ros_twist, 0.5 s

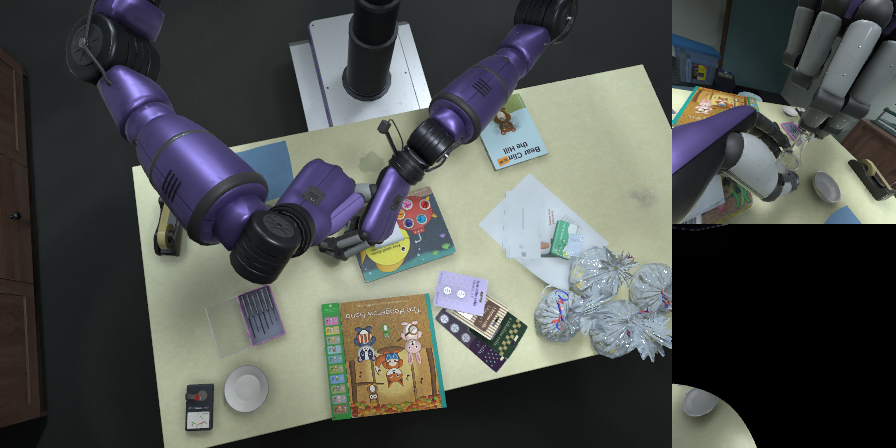R 712 -338 217, -1 0 -100, -71 71 1, 17, tips 26 58 218, 42 101 220, 11 101 219, -18 73 103, -38 72 94. L 713 -332 84, -15 -84 -53, -98 17 0, 44, tips 27 -47 217, 42 -117 219, 11 -118 219, -18 -74 98, -39 -73 89. Camera 985 -352 1157, -24 6 -97, 22 98 0

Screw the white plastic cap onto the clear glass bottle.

right_twist: {linear: {x: 0.000, y: 0.001, z: -0.027}, angular: {x: 0.00, y: 0.00, z: -0.05}}
right_gripper: {position: 0.002}
right_thumb: {thumb_x: 0.000, thumb_y: 0.000, thumb_z: 0.000}
right_index: {index_x: 0.000, index_y: 0.000, index_z: 0.000}
right_middle: {middle_x: 0.000, middle_y: 0.000, middle_z: 0.000}
right_ring: {ring_x: 0.000, ring_y: 0.000, ring_z: 0.000}
right_little: {little_x: 0.000, little_y: 0.000, little_z: 0.000}
left_twist: {linear: {x: 0.000, y: 0.000, z: 0.000}, angular: {x: 0.00, y: 0.00, z: 0.00}}
left_gripper: {position: 0.030}
left_thumb: {thumb_x: 0.000, thumb_y: 0.000, thumb_z: 0.000}
left_index: {index_x: 0.000, index_y: 0.000, index_z: 0.000}
left_middle: {middle_x: 0.000, middle_y: 0.000, middle_z: 0.000}
left_ring: {ring_x: 0.000, ring_y: 0.000, ring_z: 0.000}
left_little: {little_x: 0.000, little_y: 0.000, little_z: 0.000}
